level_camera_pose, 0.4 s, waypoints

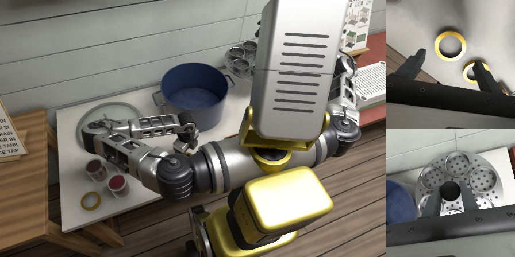R 318 577 948, -20 82 54, 94 -1 35, 33. L -15 848 487, 0 100 0, 57 0 82, 88. Base. Camera 931, 1 81 58, 100 -2 0
R579644487480582554594499535033 L496712372500600500557500582088 B500500500

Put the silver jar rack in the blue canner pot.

R545644470486582556597500524000
